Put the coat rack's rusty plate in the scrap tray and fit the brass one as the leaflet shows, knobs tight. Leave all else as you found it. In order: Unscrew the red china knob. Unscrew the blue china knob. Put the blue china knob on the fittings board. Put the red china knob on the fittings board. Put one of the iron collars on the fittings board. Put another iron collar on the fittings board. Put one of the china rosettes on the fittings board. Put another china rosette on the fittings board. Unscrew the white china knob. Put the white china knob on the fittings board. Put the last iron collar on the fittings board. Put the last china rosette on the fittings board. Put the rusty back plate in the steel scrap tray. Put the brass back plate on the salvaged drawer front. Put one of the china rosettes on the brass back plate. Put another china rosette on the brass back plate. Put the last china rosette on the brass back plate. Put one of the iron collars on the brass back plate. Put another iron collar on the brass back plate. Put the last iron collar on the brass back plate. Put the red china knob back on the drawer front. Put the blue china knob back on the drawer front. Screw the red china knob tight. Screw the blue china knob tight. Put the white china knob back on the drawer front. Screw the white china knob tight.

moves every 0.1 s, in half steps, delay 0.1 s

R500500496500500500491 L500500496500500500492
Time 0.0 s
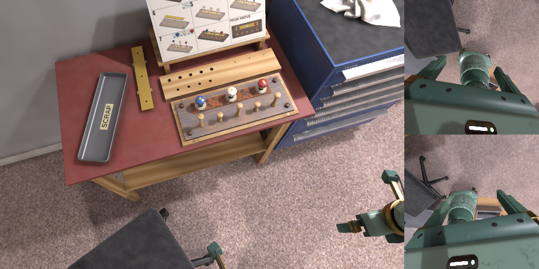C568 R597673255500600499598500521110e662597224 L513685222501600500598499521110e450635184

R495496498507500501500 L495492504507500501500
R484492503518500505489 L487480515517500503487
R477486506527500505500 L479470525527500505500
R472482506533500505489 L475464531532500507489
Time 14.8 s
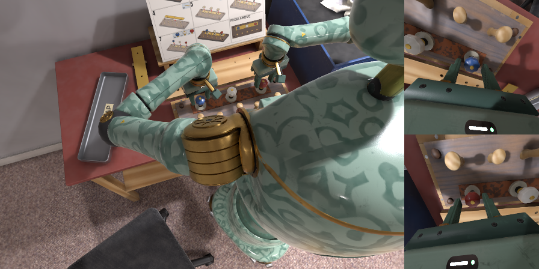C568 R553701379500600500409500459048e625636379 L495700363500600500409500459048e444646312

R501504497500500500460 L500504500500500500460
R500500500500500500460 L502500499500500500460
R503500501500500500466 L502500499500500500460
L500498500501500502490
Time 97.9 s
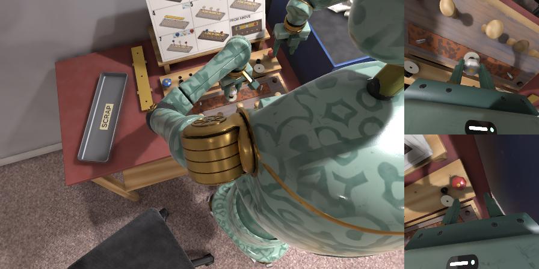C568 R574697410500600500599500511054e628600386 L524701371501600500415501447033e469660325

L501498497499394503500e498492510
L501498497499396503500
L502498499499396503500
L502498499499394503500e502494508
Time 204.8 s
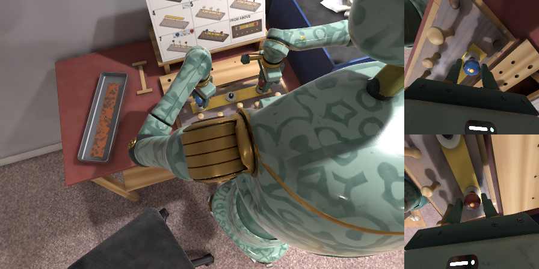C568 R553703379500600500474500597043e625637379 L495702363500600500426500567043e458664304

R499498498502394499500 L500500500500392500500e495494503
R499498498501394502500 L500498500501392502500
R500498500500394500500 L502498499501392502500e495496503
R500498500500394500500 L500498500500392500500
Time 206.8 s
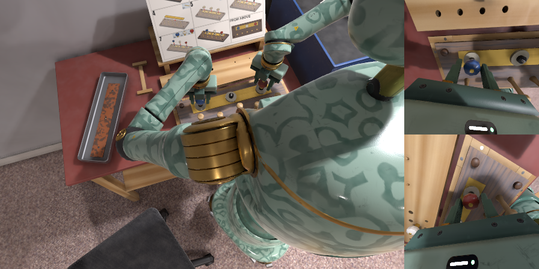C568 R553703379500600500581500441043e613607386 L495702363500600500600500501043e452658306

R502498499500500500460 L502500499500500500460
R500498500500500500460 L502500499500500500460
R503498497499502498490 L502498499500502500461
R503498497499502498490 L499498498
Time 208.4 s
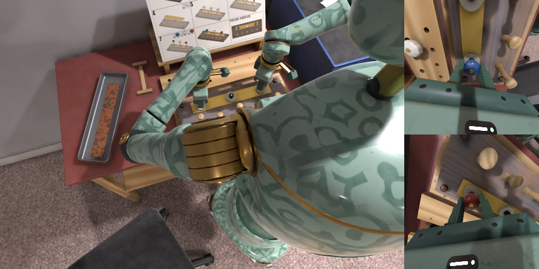C568 R553703379500600501440501420034e618618385 L495702363500600501496501400033e454661305

R503500497497602503500 L499498498497604499500e504506500
R502500495497602503500 L499498498497606499500
R504498494499604503500 L500498500498606501500
R504500494499604503500 L500498500498604501500e507504501
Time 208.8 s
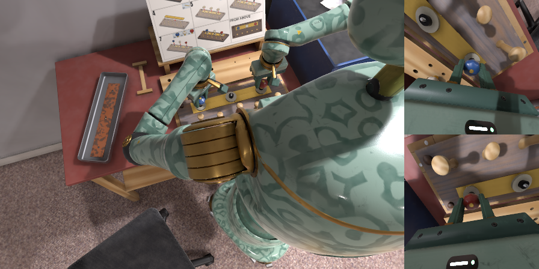C568 R553703379501600501402501482034e621624384 L495702363501600501427501432033e455662304

R502500495499604503500 L500498500498602501500
R502500495499604503500 L500498500500602500500
R502500495499600503500 L500498500500602500500e507506501
R502500495499590503500 L500498500500590500500
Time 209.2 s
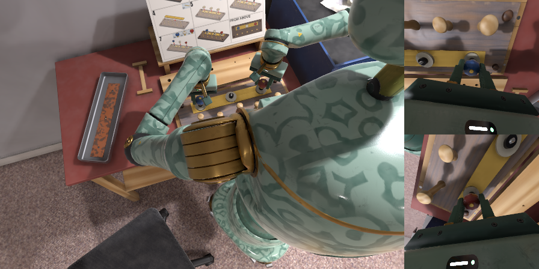C568 R553703379501600500417501555034e622630382 L495702363501600500400501503033e456663304

R503500497500578504500 L500498500500576500500
R503500497499564503500 L500498500500562500500e507504501
R503500497501552502500 L500498500500548500500
R503500497501532502500 L502498499500528500500
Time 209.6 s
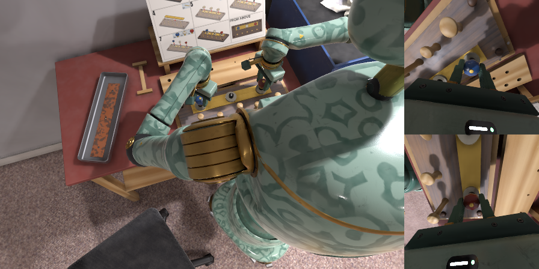C568 R553703379500600500459501591034e624636380 L495702363500600500418500557033e457664303

R503500497500516500500
L502498499500504500500
hold
hold
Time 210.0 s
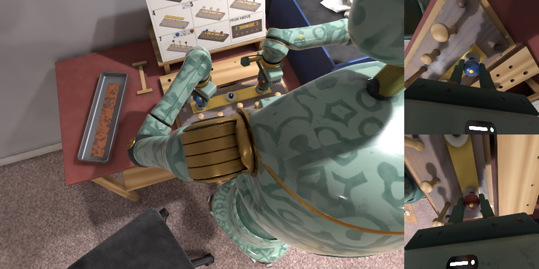C568 R553703379500600500471500596034e624637379 L495702363500600500425500566033e458664303

R503500497500504500514 L502498499500502500515
hold
hold
L500500500
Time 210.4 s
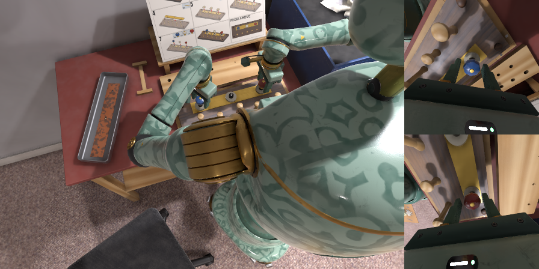C568 R553703379500600500472500596048e625637379 L495702363500600500426500567048e458664303

R499496498 L500496500
R499480498 L500480500
R502462499 L500464500
R503444501 L499462503500498500500
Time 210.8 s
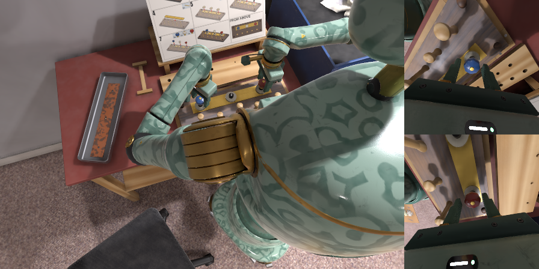C568 R553700378500600500473500596048e625637379 L495700363500600500426500567048e457663304

R504434500 L501468506498492501500
R516442501 L500478509498476501500
R533460505 L500488509500460500500e496490511
R556476507 L501494513500440500500e499494512
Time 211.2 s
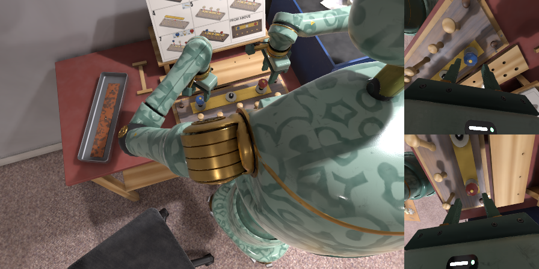C568 R556688379500600500473500596048e627630382 L495694365500600500418500558048e453658309

R577484509 L502496519500422500500e499490516
R589490512 L501498526500408500500e498486521
R586490511 L500498529501400502500e499486522
R570492508 L500500529501398502500e499488522
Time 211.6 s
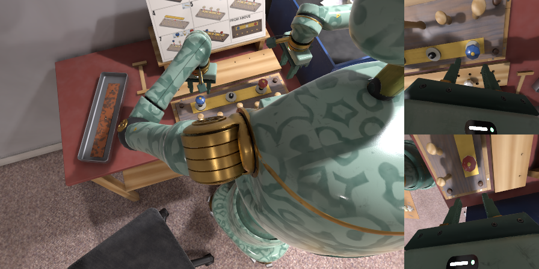C568 R570685381500600500473500596048e642626380 L495693369500600499401500510048e453656312

R549494506 L498500529503396501500e501488522
R526498504 L498498529503396501500e503488521
L500498529500396500500e504488522
L500500529500398500500e504488522
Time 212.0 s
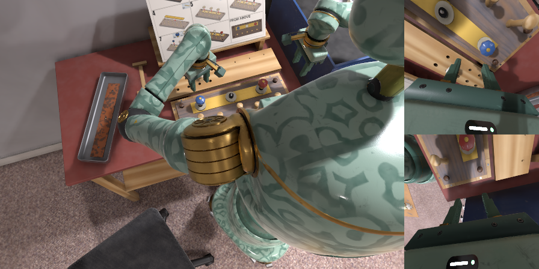C568 R581684383500600500473500596048e653624377 L495693376500600500428500430048e453653317

L501498530501396502500e506488522
L501498530501396502500e507488521
L498498529503396501500e507488519
L500498529502398499500e507488519
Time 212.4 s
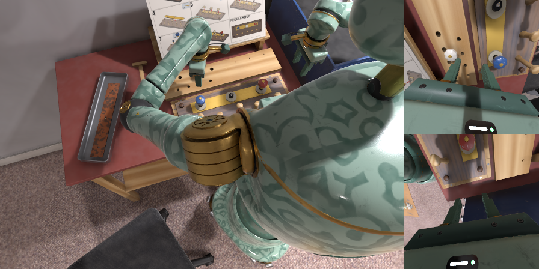C568 R581684383500600500473500596048e653624377 L495693382500600500498500400048e455650323

L500498529500398500500e507490521
L500500529500396500500
L500498529501396502500
L500498529503398501500
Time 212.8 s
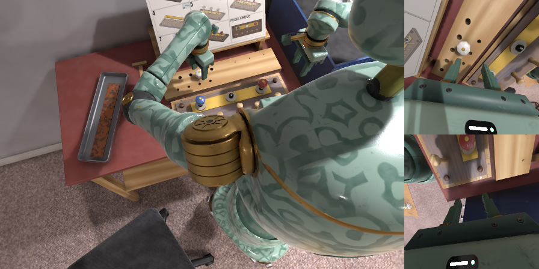C568 R581684383500600500473500596048e653624377 L495694388500600500561500421048e456648327

L499498527503404501500
L499500522500416500500e513496514
L501502517500432500500
L501504511500454500500
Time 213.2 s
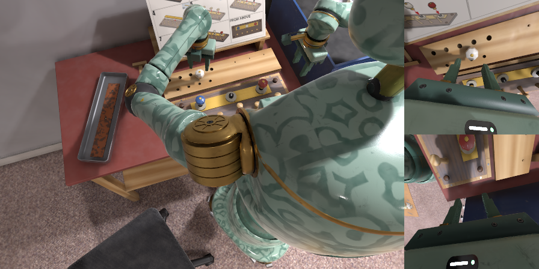C568 R581684383500600500473500596048e653624377 L495694394500600500599500486048e458645332

L499506507502472499500
L500518504502486499500
L501528502
L502520499
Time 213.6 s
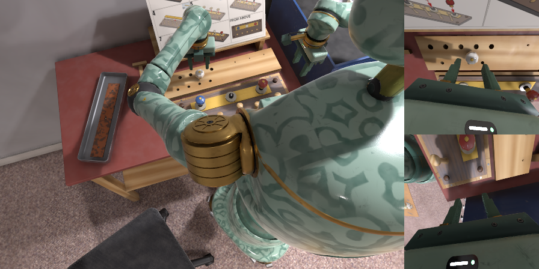C568 R581684382500600500473500596048e653624377 L495697396500600500600500505048e460646332

hold
L499500498
hold
L500502500
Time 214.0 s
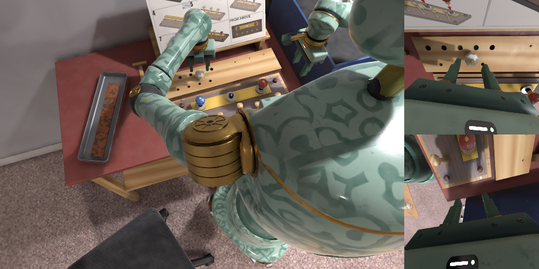C568 R581684382500600500473500596048e653624377 L495699396500600500600500505048e461647332

L500516500
L500530500
L499538498
L501536497
